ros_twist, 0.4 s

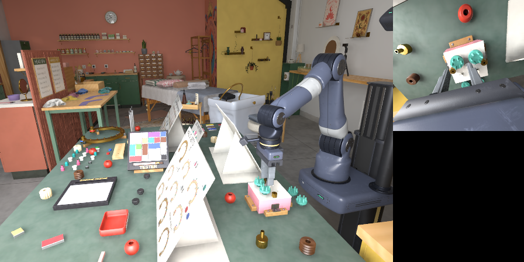R 489 173 119, -1 0 -100, -10 -100 0, 42. Base. Camera 889 854 547, -21 -93 -31, -97 23 -3

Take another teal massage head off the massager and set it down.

twist: {linear: {x: 0.012, y: 0.002, z: -0.093}, angular: {x: 0.00, y: 0.00, z: 0.00}}
gripper: {position: 0.042}
cmd_vel: {linear: {x: 0.000, y: 0.000}, angular: {z: 0.000}}
